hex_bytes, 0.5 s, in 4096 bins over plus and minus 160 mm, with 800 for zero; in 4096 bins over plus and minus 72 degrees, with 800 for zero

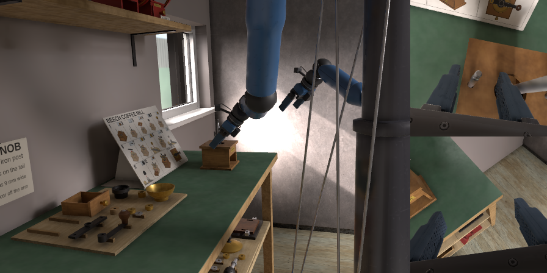R 360 179 1594, -47 71 53, 74 0 67, 94. L 25 308 1506, -62 74 25, 33 -4 94, 50. Base. Camera 1219, -1 18 98, 100 6 0

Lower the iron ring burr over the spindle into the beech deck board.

80080080080080080000084E7D6596800800800778800800800
